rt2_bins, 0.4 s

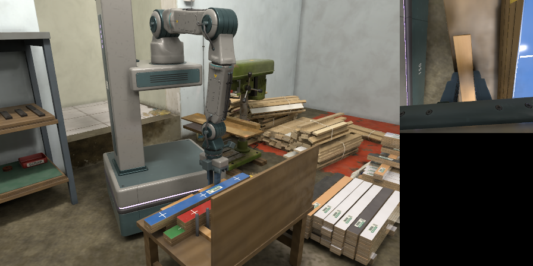R 96 -374 276, 0 0 -100, 29 -96 0, 24. Base. Camera -356 -1255 831, 39 86 -33, 91 -42 -1

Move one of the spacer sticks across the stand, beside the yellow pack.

0 128 128 128 128 128 128 168 128 128 128
